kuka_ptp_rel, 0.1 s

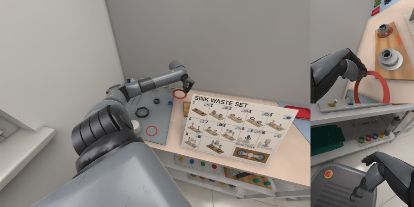R joints -15 13 -32 54 -149 17 -162, 190 -66 437, -37 37 -85, 90 -9 -43, 96, tips 17 -13 122, 29 106 123, 6 107 125, -18 107 121. L joints 20 63 -14 97 62 -62 6, 623 409 945, 1 1 -100, -97 22 -1, 0, tips 16 -40 124, 24 -50 125, 6 -52 125, -14 -42 57. Torso joints 664. Base. Head 54 46. Camera 97 65 1420, 41 56 -72, 81 -59 0

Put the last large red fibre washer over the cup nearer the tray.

L: PTP_REL {A1 1.34, A2 -0.66, A3 -0.78, A4 -0.38, A5 1.88, A6 -0.41, A7 -3.78}
